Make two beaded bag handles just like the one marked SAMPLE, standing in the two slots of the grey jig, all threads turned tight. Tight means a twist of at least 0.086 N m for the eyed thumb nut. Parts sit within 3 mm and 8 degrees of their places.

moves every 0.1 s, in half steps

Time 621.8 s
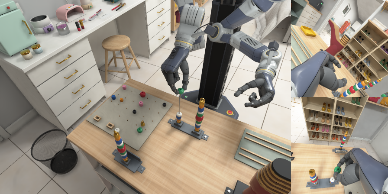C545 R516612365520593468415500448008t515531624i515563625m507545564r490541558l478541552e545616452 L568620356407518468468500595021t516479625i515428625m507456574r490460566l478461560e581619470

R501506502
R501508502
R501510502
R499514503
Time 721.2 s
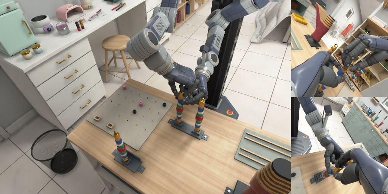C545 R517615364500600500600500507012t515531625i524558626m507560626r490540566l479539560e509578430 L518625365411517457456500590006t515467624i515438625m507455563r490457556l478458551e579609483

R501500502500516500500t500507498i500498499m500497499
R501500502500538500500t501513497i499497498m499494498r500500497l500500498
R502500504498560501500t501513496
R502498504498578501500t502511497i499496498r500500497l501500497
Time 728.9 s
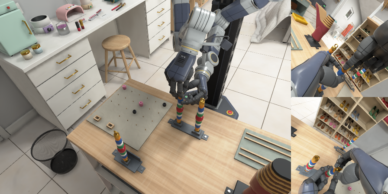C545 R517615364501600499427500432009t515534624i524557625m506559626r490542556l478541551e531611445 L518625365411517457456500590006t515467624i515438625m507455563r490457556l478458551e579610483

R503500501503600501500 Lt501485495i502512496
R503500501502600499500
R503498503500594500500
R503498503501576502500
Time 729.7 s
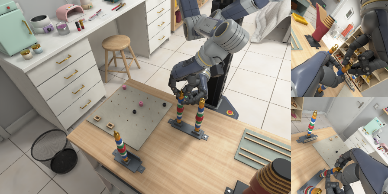C545 R518615364499600500403499525011t516532625i525558625m506560626r490542556l478541551e540590432 L518625365411517457456500590006t515467624i515438625m507455563r490457556l478458551e579610483

Rt500497500i500503500m500503500
Rt499496500i500505500m500505500r500500501
Rt499496500i500507500m500505500r500498503l500499504
Rt499498500i499505500m500503499r500498506l500499503
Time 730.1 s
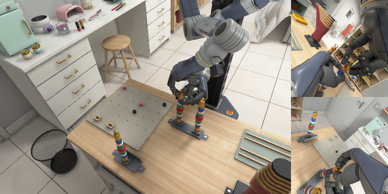C545 R518615364499600500403499525021t516528625i525564625m506565626r490542557l478541552e540590432 L518625365411517457456500590006t516467624i515437625m507455563r490457556l478458551e579610483

Ri499502500r500499504l501497504
Rl501498503
Rr500500502l501499503
hold
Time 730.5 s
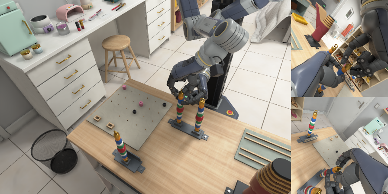C545 R518615364500600500403500524023t515528625i524566625m506566625r490540563l479539557e540590432 L518625365411517457456500590006t516467624i515437625m507455563r490457556l478458551e579610483

Rr500500502l500500502
Rr500500502
Rr500500502
R501500502500496500500r500500502l500501501
R501500502500478500500
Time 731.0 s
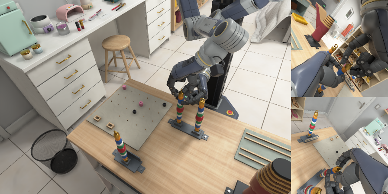C545 R518616364500600500402500521023t515528625i524566625m506566625r490540566l479539559e540590432 L518625365411517457456500590006t516467624i515437625m507455563r490457556l478458551e579610483

R501498502500454500500
R499498503500428500500
R499500503500410500500
R501500502500402500500
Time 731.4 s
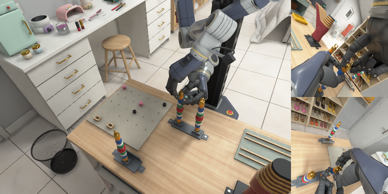C545 R518616364500600500407500463023t515528625i524566625m506566625r490540566l479539560e537604439 L518625365411517457456500590005t516467624i515437625m507455563r490457556l478458551e579610483

R501498502500400500500
R501498502500400500500
R499500503500400500500
R499500503500402500500
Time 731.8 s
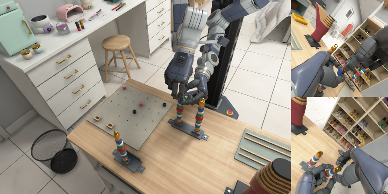C545 R517616364499600500459500409023t515528625i524566625m506566625r490540566l479539560e529614447 L518625365411517457456500590006t516467624i515437625m507455563r490457556l478458551e579610483

R501500502499402498500
R500498500499400498500
R498498501500400500500
R498498501502400499500
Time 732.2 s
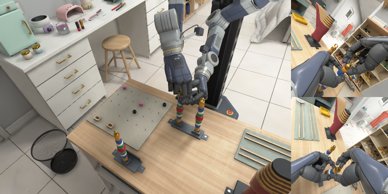C545 R517616364499600500534500406023t515528625i524566625m506566625r490540566l479539560e520613447 L518625365411518457456500590005t516467624i515437625m507455563r490457556l478458551e579610483

R501500502502400499500
R501500502501400497500
R501498502501402497500
R501498502502406499500
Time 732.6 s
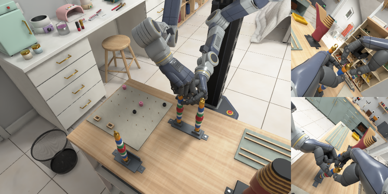C545 R517616364499600500589501455023t515528625i524566625m506566625r490540566l479539560e511600439 L518625365411518457456500590005t516467624i515437625m507455563r490457556l478458551e579610483

R501498502500410500500t500504500i500497500m500497500
R501496502499426498500t500506500i500495500m500495500
R501498502499444498500i500495500
R503498503500468500500t500505500i500495500m500495500
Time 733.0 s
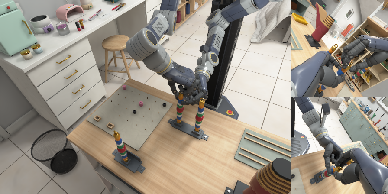C545 R517616364500600500600500504014t515532625i524561625m506561625r490540566l479539560e508581431 L518625365411517457456500590005t516466624i515437625m507455563r490457556l478458551e579610483

R503498503t500505500i500495500m500495500
Rt500500499i500495500m500498500
Rt500504498i500499499m500499499
Rt501510497i499498499m500497498r500500499l500500499
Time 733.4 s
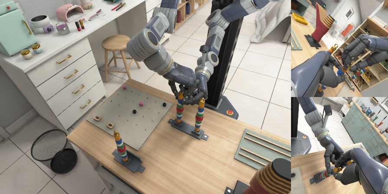C545 R517616364500600500600500506011t515532624i524558625m506559625r490540566l479539560e508579430 L518625365411518457456500590005t515466624i515437625m507455563r490457556l478458551e579610483

Rt501515496i499496498m500495498r500500497l501500497
R501498502500518500500t501511497m500496498
R501498502500542500500m499495498r500500497l501501497
R502500504498564501500r500500497l501500498
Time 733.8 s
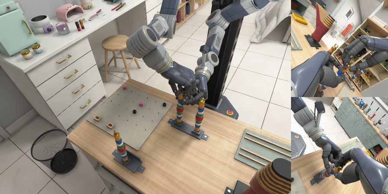C545 R517616364500600500599500484009t515534624i524558625m506559625r490540562l479540556e508586433 L518625365411517457456500590005t516466624i515437625m507455563r490457556l478458551e579610483

R503500503498582501500r500500497l500500498
R503498503500592500500t501511497r500500497l500500498
R503498501500596500500t501512496i499495498m500494497r500500497l500500498
R503500501500598500500t501513496i499494498l500501498e540562535
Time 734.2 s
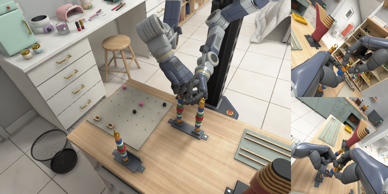C545 R517616364500600500564500423009t515535624i524558625m506559625r491540559l479540553e513605442 L518625365411518457456500590005t516466624i515437625m507455563r490457556l478458551e579610483

R503500501500600500500r500501498l500501498 Le491494499
R503498501500600500500
R503498501500598500500r499501499l500501499
R504498500501598502500
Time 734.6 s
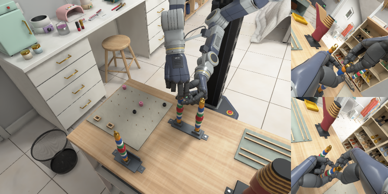C545 R517616364500600500493500400009t515535624i524558625m506559625r490541557l478541552e522614448 L518625365411518457456500590005t516466624i515437625m507455563r490457556l478458551e578609483

R504498500501600502500r499501499l500501499
R504498498501600502500
R502498499501600502500
R503498501501600502500r500502499
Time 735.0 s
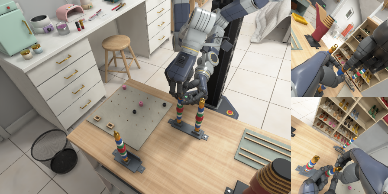C545 R517616364500600500426500433008t515535624i524558625m506559625r490542556l478542551e530612446 L518625365411517457456500590005t516466624i515437625m507455563r490457556l478458551e578609483

R503498501501600502500
R503498501500600500500
R503498501500598500500
R503498501500584500500
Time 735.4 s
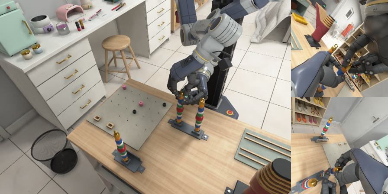C545 R518616364500600500400500502008t515535624i524558625m506559625r490543556l478542551e538599436 L518625365411517457456500590005t516466624i515437625m507455563r490457556l478458551e578609483

R502498504500564500500t501511496i498495498m500494498
R502498504500538500500t501505498i499498499m500497499
Rt500499500i500501500m500501500
Rt500498500i501502500m500502500
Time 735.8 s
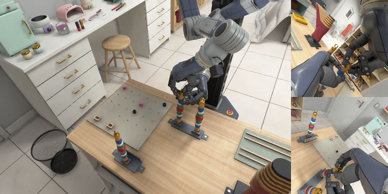C545 R518616364500600500403500525011t516533624i524559625m506560625r490543556l478542551e540590432 L518625365411517457456500590005t515466624i515437625m507455563r490457556l478458551e578609483

R502498504t499498500i500503500m500503500
Rt500497500i500504500m500504500
Rt500496500i500505500m500504500r500499502l500499501
Ri500504500r500498506l501498505
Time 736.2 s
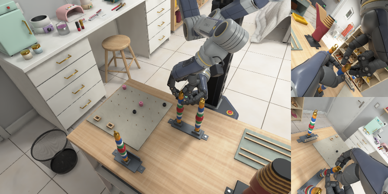C545 R518616364500600500403500525020t515530624i525564625m506564625r490543557l478541551e540590432 L518625365411517457456500590005t516466624i515437625m507455563r490457556l478458551e578609483

Ri499502500r500499504l500498504
Rt500499500m500501500r500497504l501498504
Rr500498504l501498503
Rl501499503
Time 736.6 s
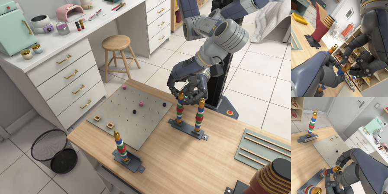C545 R518616364500600500403500525022t515528624i524566625m506565625r490540563l479538557e540590432 L518625365411517457456500590005t516466624i515437625m507455563r490457556l478458551e578609483

hold
Rr500500502
Rl500500501
Rr500501502
R501498502500486500500l500501501
R501498502500464500500
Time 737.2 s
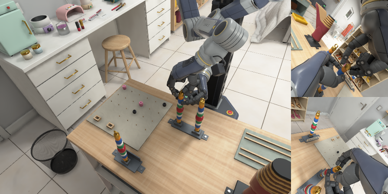C545 R518616364500600500401500517022t515528624i524566625m506566625r490540566l479539559e540592432 L518625365411517457456500590005t516466624i515437625m507455563r490457556l478458551e578609483

R499500503500438500500
R498500501500414500500
R501500502500404500500
R499498503500402500500
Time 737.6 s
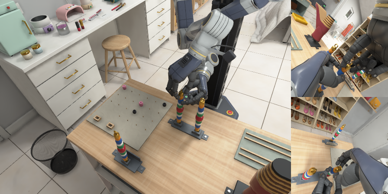C545 R518616364500600500412500453022t515528624i524566625m506566625r490541566l479539559e535606441 L518625365411517457457500590005t516466624i515437625m507455563r490457556l478458551e578609483

R499498503500400500500
R501498502500400500500
R501500502500400500500
R501500502500400500500
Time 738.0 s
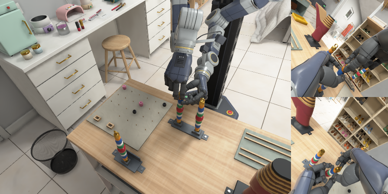C545 R518616364499600501470500405022t515528624i524566625m506566625r490541566l479539559e527614448 L518625365411517457456500590005t516466624i515437625m507455563r490457556l478458551e578609483

R501498502500402500500
R498498501499402498500
R498498501499400498500
R500498500501400497500
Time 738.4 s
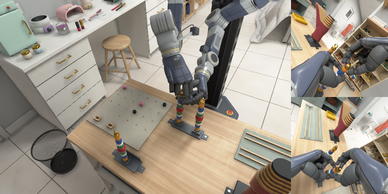C545 R517616364499600500544500410022t515528624i524566625m506566625r490541566l479539559e518612446 L518625365411518457456500590005t516466624i515437625m507455563r490457556l478458551e578609483

R501498502502400499500
R501498502502400499500
R501498502501404497500
R501498502499408498500
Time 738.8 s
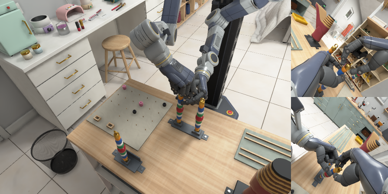C545 R517616364500600500593500464022t515528624i524566625m506566625r490541566l479539559e510597438 L518625365411518457456500590005t516466624i515437625m507455563r490457556l478458551e578609483

R501498502500418500500t500505500i500496500m500496500
R501498502500436500500
R503498501500458500500i500496500m500496500
R502498504500482500500t500504500i500496500m500496500
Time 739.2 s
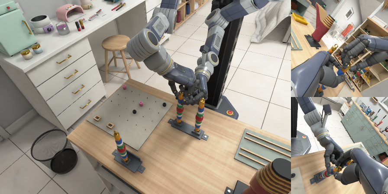C545 R517616364500600501600500506014t515533624i524561625m506561625r490541566l479539559e508579430 L518625365411517457456500590005t516466624i515437625m507455563r490457556l478458551e578609483

Rt500502500i500496500m500496500
Rt500499500i500496500m501500500
Ri500495500
Rt500502500i500499500m500499500
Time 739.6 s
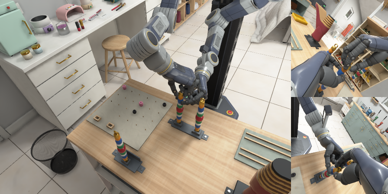C545 R517616364500600500600500506013t515531625i524557626m507561625r490541566l479539559e508579430 L518625365411518457456500590005t516466624i515437625m507455563r490457556l478458551e578609483

R503500501498512501500t500508498i500499499m499496499r500500499
R503500501498532501500t500511498i499499499r500500497l501500497
R502500504500554500500t500508498i499498499
R502500504500574500500t501508498i499497499m500496498r500500497
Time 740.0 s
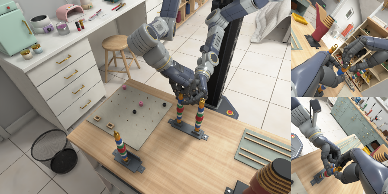C545 R517616364499600500597501475010t514534624i524558625m506560626r490540564l479539557e508589434 L518625365411518457456500590005t516466624i515437625m507455563r490457556l478458551e578609483

R503500501500588500500t502509497i499495498m500494497r500500497l500500498
R503500501500596500500t502510496r500500497l500500498
R503500501500598500500t503512496i499494498r500500497l500501498
R503498501500600500500m500494498r500500497l501501498e542556535
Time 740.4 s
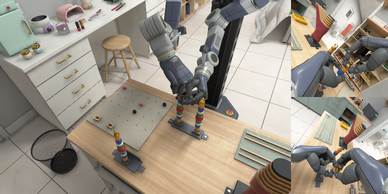C545 R517616364500600500555500416009t515535624i524558625m506559625r490540560l479540554e513607444 L518625365411518457456500590005t516466624i515437625m507455563r490457556l478458551e578609483

R503498501500600500500l500501498
R504498500500598500500r500501497l500501498
R503500501500598500500l500501498
R503500501501600502500
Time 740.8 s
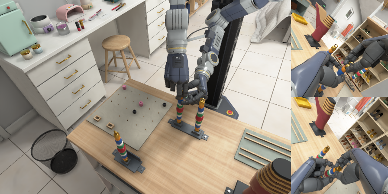C545 R517616364501600500482500402009t515535624i524558625m506559625r490541557l479541552e522615449 L518625365411518457457500590005t516466624i515437625m507455563r490457556l478458551e578609483

R504498500501600502500r500501499l500501499
R504498500501600502500
R503498501501600502500
R503498501503600501500r499501499
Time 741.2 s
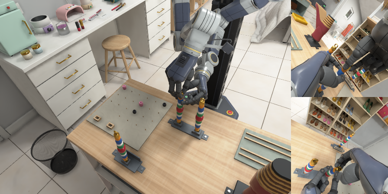C545 R517616364500600500419500442009t515535624i524558625m506559625r490542557l478542551e531611445 L518625365411518457457500590005t515466624i515437625m507455563r490457556l478458551e578609483

R503498501502600499500
R503498501500600500500
R503498501501592502500
R503498503501572502500
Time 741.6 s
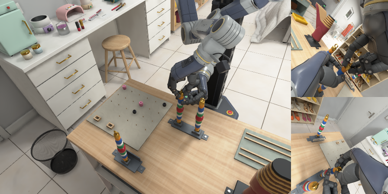C545 R518616364500600500401500510009t515535624i524558625m506559625r490543556l478542551e539596435 L518625365411517457456500590005t515466624i515437625m507455563r490457556l478458551e578609483

R502498504500546500500t501507498i499496499m500496499
R502498504500522500500t500501500i500499500m500499500
Rt500499500i500501500m500501500
Rt500498500i500503500m500503500
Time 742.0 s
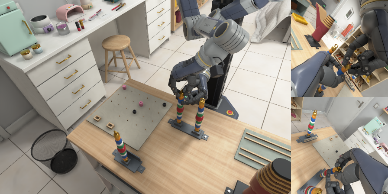C545 R518616364499600500403499525012t515533624i524559626m506560626r490543556l478542551e540590431 L518625365411518457456500590005t515466624i515437625m507455563r490457556l478458551e578609483

Rt500497500i500504500m500504500
Rt500495500i500505500m500505500r500499501l500499501
Rt500496500i499505500r501497503l500500503
Ri499503500r500498506l500499504
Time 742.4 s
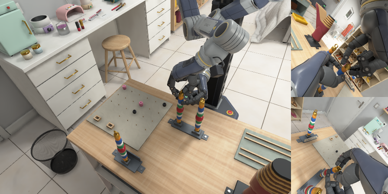C545 R518616364500600500403499525022t515528624i524565625m506565626r490540558l478542553e540590431 L518625365411517457456500590005t515466624i515437625m507455563r490457556l478458551e578609483

Rr500499504l501498506
Rr500500503
Rr500500502l500500502
Rr500500502l500500502
Rr500500502
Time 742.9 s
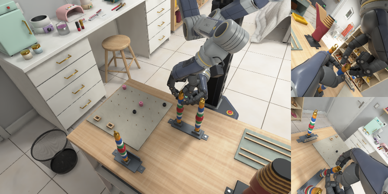C545 R518616364500600500403500525022t515528624i523566625m506566626r490540564l478540559e540590431 L518625365411517457456500590005t515466624i515437625m507455563r490457556l478458551e578609483

Rr500500502l501499502
Rr500500502
R501498502500492500500
R501498502500474500500
R499500503500450500500
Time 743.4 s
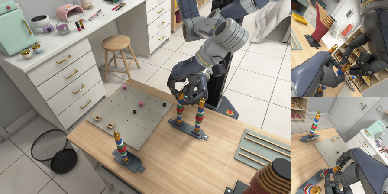C545 R518616364500600500401499516022t515528624i523566625m506566626r490540566l479539560e539593433 L518625365411517457456500590005t516466624i515437625m507455563r490457556l478458551e578609483

R499500503499426498500
R499500503499410498500
R499500503500406500500
R501498502501404502500
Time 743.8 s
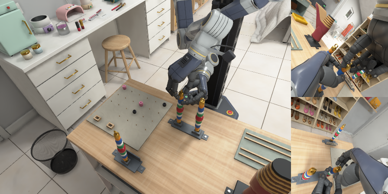C545 R517616364500600500411500453022t515528624i523566625m506566626r490540566l479539560e534608442 L518625365411517457457500590005t515466624i515437625m507455563r490457556l478458551e578609483

R501498502500404500500
R501500502500404500500
R499500503500404500500
R499498503499404498500
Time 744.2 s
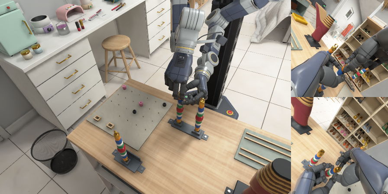C545 R517616364499600501466500406022t515528624i523566625m506566626r490540566l479539560e526614448 L518625365411518457456500590005t515466624i515437625m507455563r490457556l478458551e578609483

R501498502499404498500
R501498502500404500500
R501498502500404500500
R500500500501404497500
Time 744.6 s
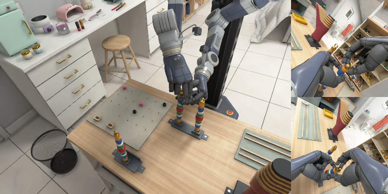C545 R517616364499600500539500408022t515528624i523566625m506566626r490540566l479539560e517611446 L518625365411518457456500590005t515466624i515437625m507455563r490457556l478458551e578609483

R498500501501404497500
R499498503502412499500t500505500i500495500m500495500
R502496504500430500500
R503498503499454498500t500505500i500494500m500494500
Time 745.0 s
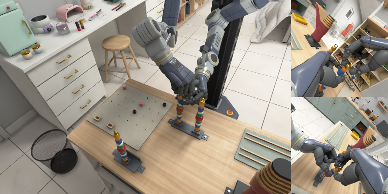C545 R517616364499600500587501450015t515531624i523562626m506562626r490540566l479539560e510600439 L518625365411518457456500590005t515466624i515437625m507455563r490457556l478458551e578609483

R503498501499478498500t500504500i500494500m500494500
R501498502t500499500i500494500m500499500
Ri500494499
Rt500506498i500498499m500497498l500500499
